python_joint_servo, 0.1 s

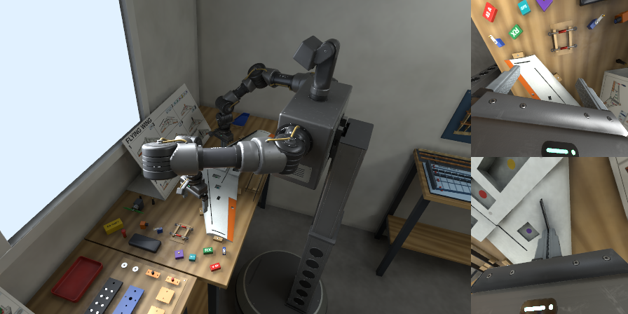R joints 83 23 -123 79 -54 0 -105, 549 -238 54, 0 0 -100, 96 -29 0, 2. L joints 98 43 -122 127 -66 -10 65, 400 293 180, 0 0 -100, 97 -26 0, 110. Torso joints 914. Base. Camera -103 1012 1116, 33 -71 -62, -89 -45 4
right.servo_j([1.444, 0.395, -2.146, 1.377, -0.935, 0.001, -1.836])
right.gripper.move(0.002)
left.servo_j([1.714, 0.755, -2.121, 2.216, -1.144, -0.177, 1.134])
left.gripper.move(0.110)
torso.move(0.914)
base.move(0.000, 0.000, 0.000)

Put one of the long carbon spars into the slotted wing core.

right.servo_j([1.438, 0.391, -2.147, 1.368, -0.931, 0.002, -1.839])
right.gripper.move(0.000)
